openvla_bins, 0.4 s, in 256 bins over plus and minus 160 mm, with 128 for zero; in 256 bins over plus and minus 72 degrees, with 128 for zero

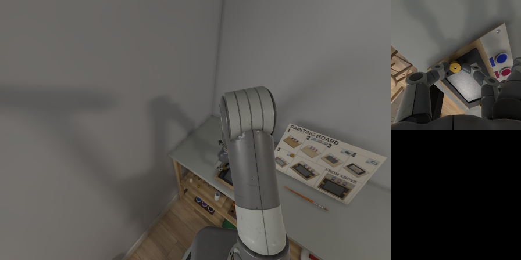R 184 232 867, 2 73 68, 95 -22 21, 28, tips 0 -27 176, 30 124 157, 0 24 179, -30 123 159. Base. Camera 808, 0 -73 -68

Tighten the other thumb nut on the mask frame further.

128 129 127 128 176 173 14 128 129 127 128 128 128 128 123 128 128 128 127 128 128 128
